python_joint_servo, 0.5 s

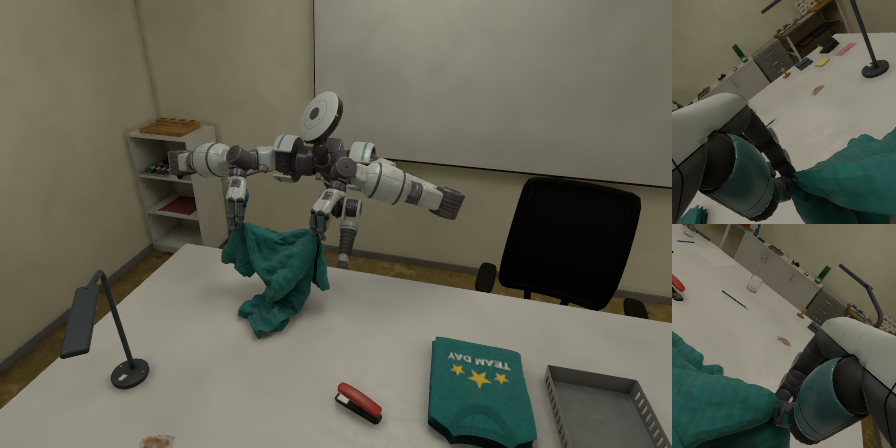R joints 131 57 -74 126 63 -79 58, 706 -153 313, 20 4 -98, 96 19 21, 0, tips 22 53 151, 27 72 155, 6 65 153. L joints 124 56 -65 126 60 -85 58, 706 162 309, 20 -2 -98, -97 14 -20, 0, tips 21 -56 150, 29 -71 155, 6 -61 152. Torso joints 291. Base. Camera 1900 529 1051, -85 -22 -49, -26 97 1
right.servo_j([2.285, 0.998, -1.287, 2.196, 1.105, -1.370, 1.018])
right.gripper.move(0.000)
right.move_thumb(0.022, 0.053, 0.151)
right.move_index(0.027, 0.072, 0.155)
right.move_middle(0.006, 0.065, 0.153)
left.servo_j([2.157, 0.976, -1.141, 2.204, 1.054, -1.479, 1.018])
left.gripper.move(0.000)
left.move_thumb(0.021, -0.056, 0.150)
left.move_index(0.029, -0.071, 0.155)
left.move_middle(0.006, -0.061, 0.152)
torso.move(0.291)
base.move(0.000, 0.000, 0.000)

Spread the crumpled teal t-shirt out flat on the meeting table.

right.servo_j([2.404, 0.977, -1.216, 2.134, 1.184, -1.428, 0.974])
right.move_thumb(0.025, 0.080, 0.139)
right.move_index(0.029, 0.049, 0.145)
right.move_middle(0.007, 0.058, 0.149)
left.servo_j([2.291, 0.954, -1.081, 2.142, 1.136, -1.526, 0.967])
left.move_thumb(0.025, -0.079, 0.139)
left.move_index(0.029, -0.048, 0.145)
left.move_middle(0.007, -0.056, 0.149)
torso.move(0.288)
